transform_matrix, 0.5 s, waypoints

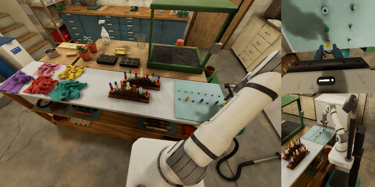R 499 -424 67, 0 0 -100, 100 -7 0, 32. Base. Camera -1 159 707, 62 7 -79, 11 -99 0
matrix: 0.073 0.997 -0.003 0.499 0.997 -0.073 0.003 -0.424 0.003 -0.003 -1.000 0.067; gripper: 0.032
base: 0.000 0.000 0.000

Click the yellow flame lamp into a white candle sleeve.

matrix: 0.073 0.997 0.002 0.499 0.997 -0.073 0.002 -0.424 0.002 0.002 -1.000 0.038
